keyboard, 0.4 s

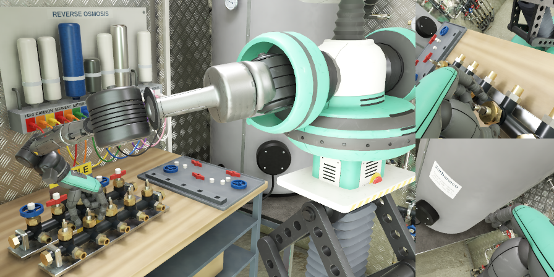R 449 111 1272, 0 100 -1, -13 1 99, 96, tips 15 -12 123, 21 106 124, 4 106 125, -13 107 122, -28 104 102. L -293 509 860, 0 100 1, -88 0 -47, 24, tips 15 -20 124, 15 -74 125, 7 -44 74, -10 -40 66, -22 -39 59. Base. Camera 597, 0 32 95, 100 -1 0

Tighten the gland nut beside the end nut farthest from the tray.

L> d1 f3 x9 thumb 0 -5 0 index 0 5 0
